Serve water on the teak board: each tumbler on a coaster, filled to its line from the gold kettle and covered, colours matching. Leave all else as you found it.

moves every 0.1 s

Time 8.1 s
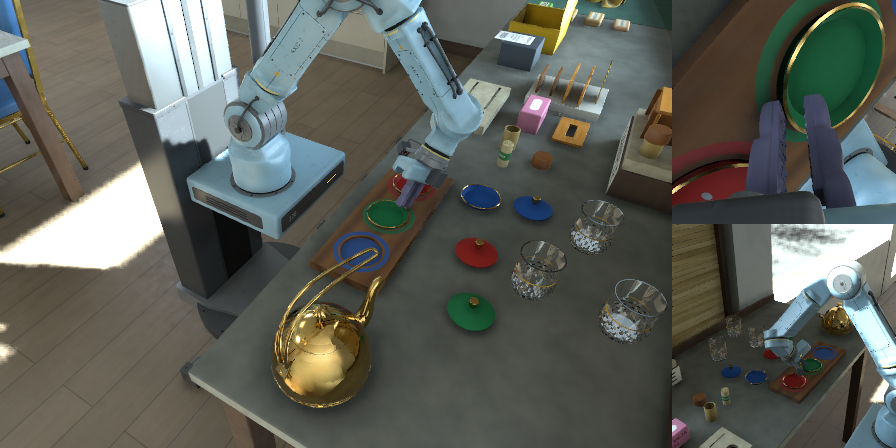C543 R538657434456584468431445452012e507553463

R509490506500498500500
R517486510500493500500
R526486514500488500503
R535492519500485500500
R540498523501484500500
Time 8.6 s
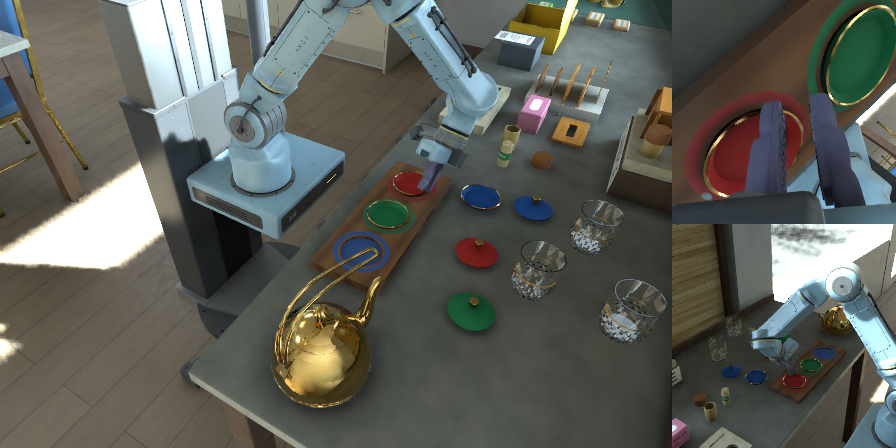C543 R551651442463584460442446439015e509553468

R543502524501483500500
R544502524500483500500
R544502524500483499500
R543502524500483499500
R541502524500483500500
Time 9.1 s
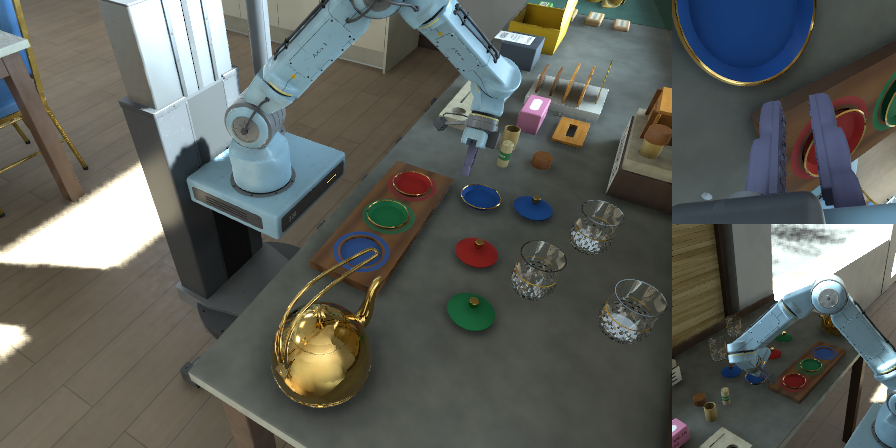C543 R575652456477584451465446424015e520560475

R538502522500485500500
R528501515500489499500
R517501509500493499500
R508501504
R503500502500499500500
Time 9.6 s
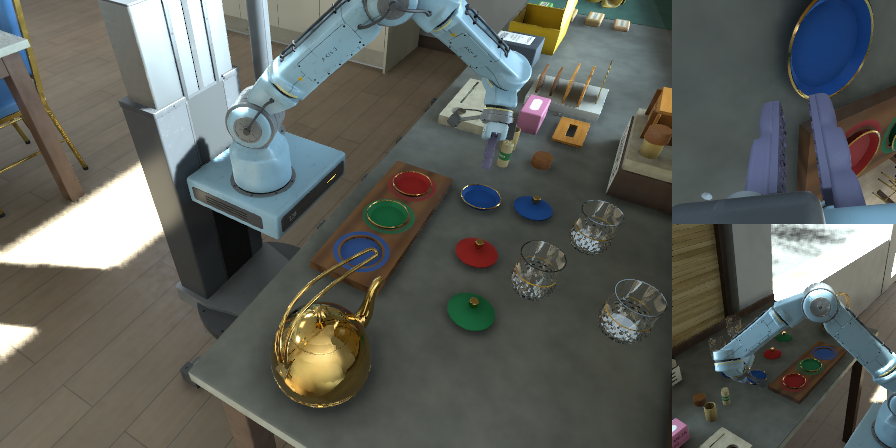C543 R586653462485584448476446419015e526565479

hold
hold
R499505496e501502493
R498511492
R497516489
R496516490
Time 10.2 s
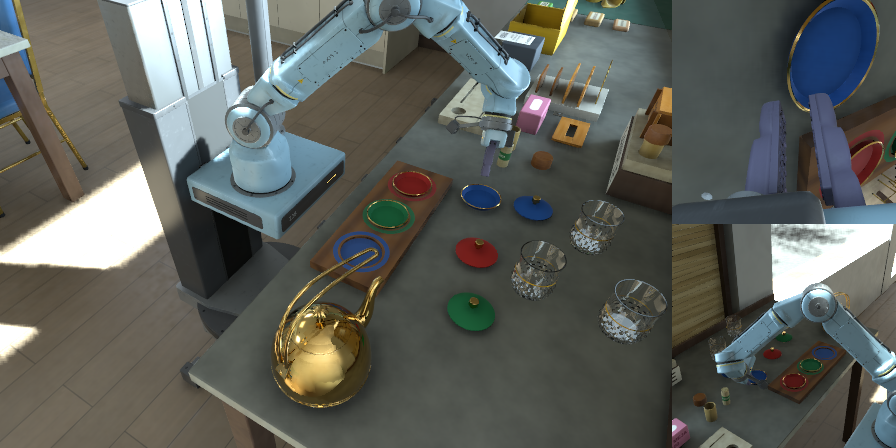C543 R585657460485584448476446419015e528566476

R497513491
R498509494
R499505497
hold
hold
R500500500500500500485
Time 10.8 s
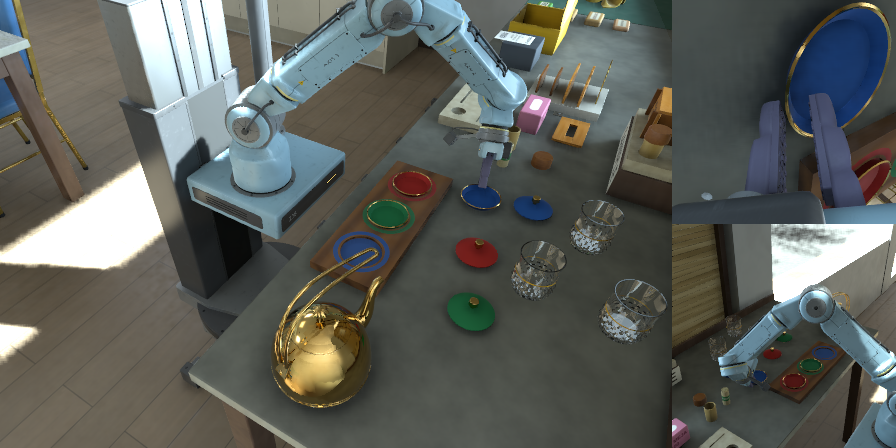C543 R584661457485584448476446419015e529568475

hold
hold
hold
hold
hold
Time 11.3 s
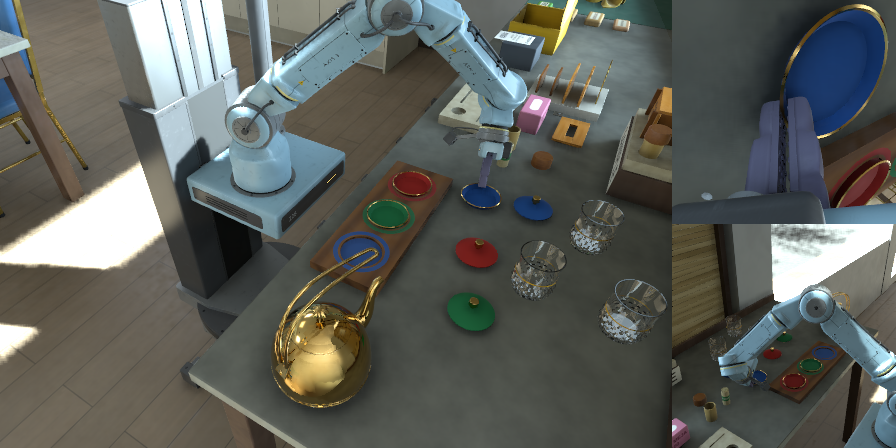C543 R584661456485584448476446419003e528568475

R500499500
R500492500
R497485498500502500500
R487481491500507500500
R476481481500511500500
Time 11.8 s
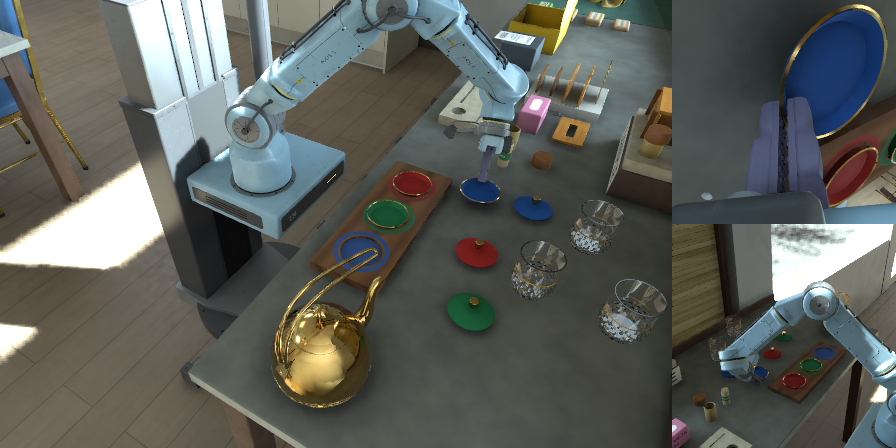C543 R582656455482584449473446420003e525564474

R466488474500513500500
R461496471500513500500
R459500468500514500500
R460499469500514500500
R459500469500514501500
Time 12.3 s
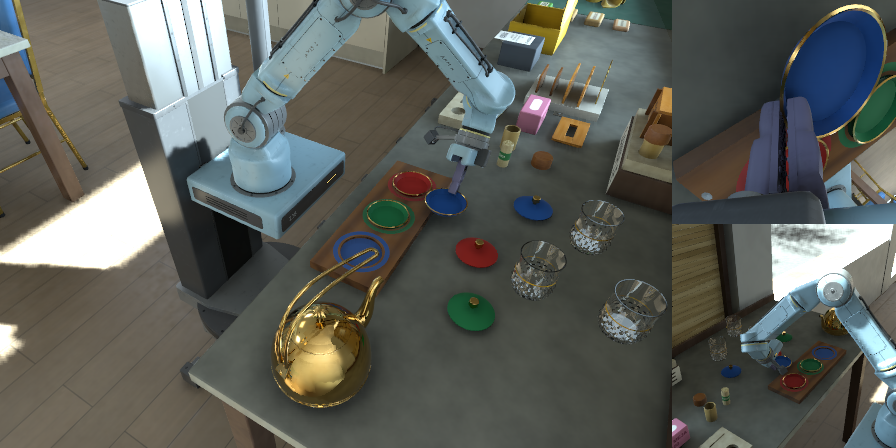C543 R561653439471584455453446430003e514557467

R459500469500513501500
R459500468500513500500e481493484
R460500469500513500500e481494483
R459500469500514500500
R460499470500514500500
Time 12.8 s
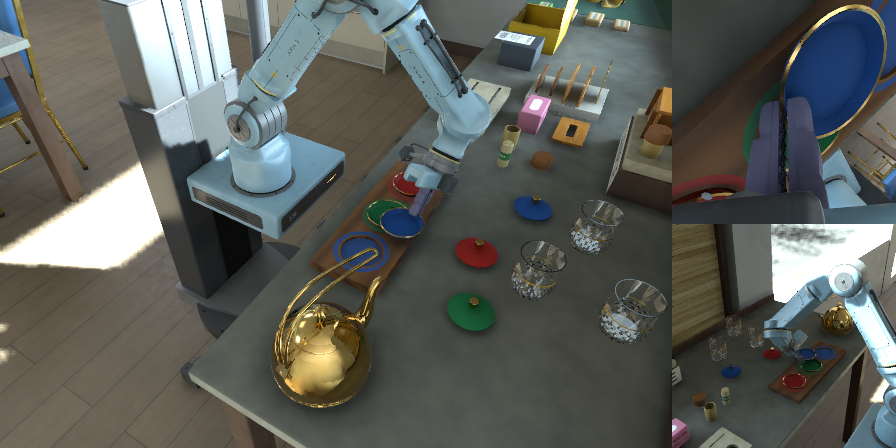C543 R539653421460585465437447444003e504553459

R462499471500513501500
R466500474500511501500
R475500481500508500500
R484500488500505500500
R492500494
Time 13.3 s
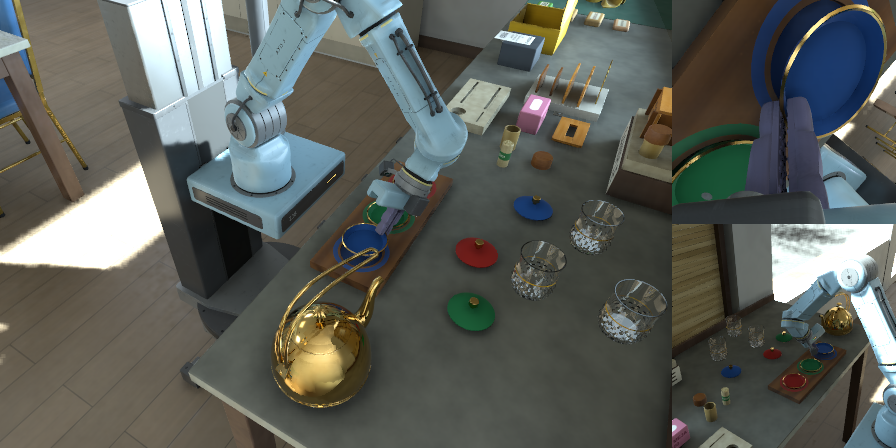C543 R523653409454585473428447456003e498552454

R498500498499501500500
hold
hold
R501506500
R501511500500500501500
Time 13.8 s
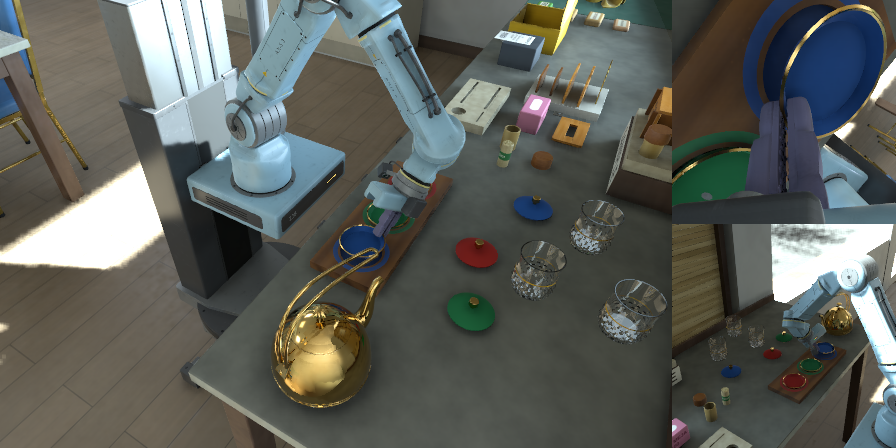C543 R523654408454584472427446457003e499552453

R500512500
R500509501500500500510
R500505500500500500506
hold
hold
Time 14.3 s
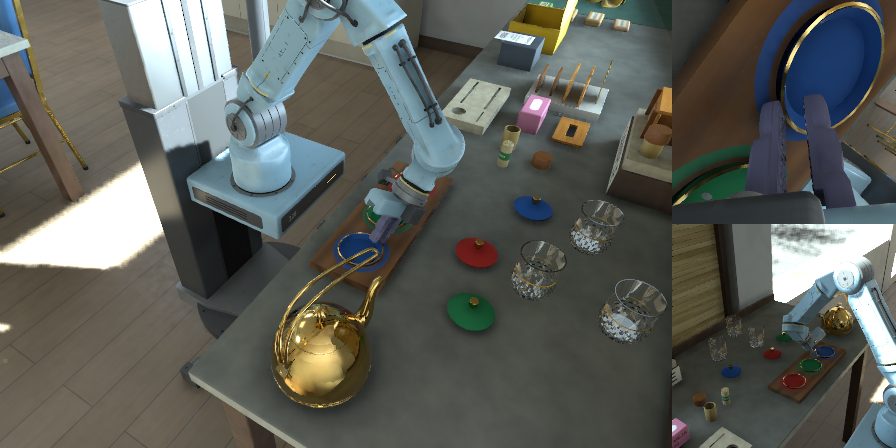C543 R523657408453584472428445458012e501554452

R501502500500500500508
R505496502
R510487503500499499500
R514472501500497496500
R519463496500495492500
